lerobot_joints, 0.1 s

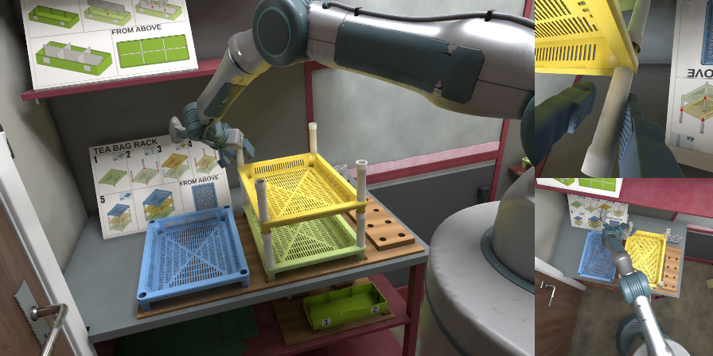R joints -16 71 57 113 -48 -73, 855 58 222, 52 -56 -64, 72 69 -1, 33. Torso joints 409. Base. Camera -104 452 612, 81 -41 -42, -49 -87 -10
{"j1.pos": -15.8, "j2.pos": 70.8, "j3.pos": 56.6, "j4.pos": 113.3, "j5.pos": -47.9, "j6.pos": -72.5, "grip.pos": 36, "t1.pos": 409.2, "forward.pos": 0.0, "left.pos": 0.0, "turn_left.pos": 0.0}

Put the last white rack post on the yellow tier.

{"j1.pos": -15.8, "j2.pos": 70.6, "j3.pos": 57.0, "j4.pos": 113.1, "j5.pos": -47.8, "j6.pos": -72.3, "grip.pos": 38, "t1.pos": 409.2, "forward.pos": 0.1, "left.pos": 0.2, "turn_left.pos": 0.0}
